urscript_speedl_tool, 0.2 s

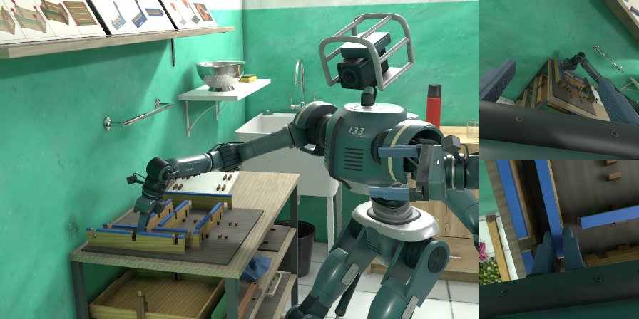R -323 623 1542, -35 93 10, 27 0 96, 12. L 264 301 1005, -91 7 41, 35 -42 84, 110. Base. Camera 681, -1 26 97, 100 3 0

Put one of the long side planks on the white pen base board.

speedl(in_tool([0.000, 0.000, 0.000, 0.00, 0.00, 0.00]), a=5) # right
rq_move(255) # right
speedl(in_tool([0.000, 0.000, 0.000, 0.00, 0.00, 0.00]), a=5) # left
rq_move(0) # left
set_base([0.000, 0.000, 0.00])
